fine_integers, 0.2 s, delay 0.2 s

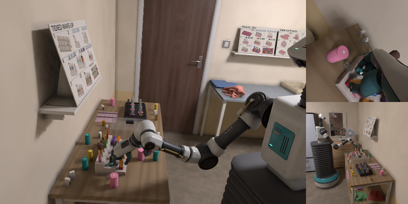R 585 -341 77, -1 -26 -97, 100 0 -1, 17, tips 15 25 125, 15 69 125, 6 43 73, -10 40 65, -21 39 58. Base. Camera 716 479 751, -28 -88 -39, -96 27 8
58517,-34117,7667,20814,20929,-2827,1675,1486,2451,12459,1502,6945,12522,632,4308,7341,-986,4031,6491,-2121,3889,5846,0,0,0

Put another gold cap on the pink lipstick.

59674,-34208,15755,21171,21305,-2243,1672,1472,2466,12458,1491,6909,12515,621,4348,7341,-986,4027,6617,-2108,3882,5913,4,13,0
